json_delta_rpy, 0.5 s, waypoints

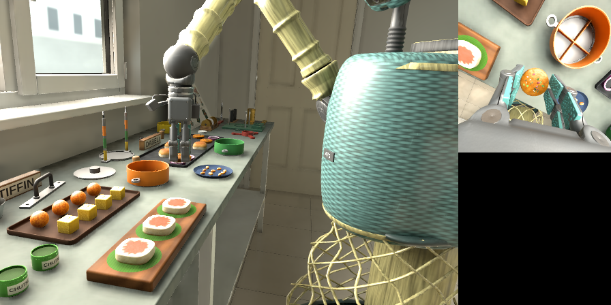R 618 -11 110, -1 -2 -100, -10 -99 2, 50. Camera 640 855 331, -17 -95 -24, -99 16 5

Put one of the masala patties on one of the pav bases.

{"arm": {"position": {"x": 8.7, "y": 131.8, "z": -29.6}, "rotation": {"roll": 0.8, "pitch": -0.1, "yaw": 4.9}, "grip": 0.43}}
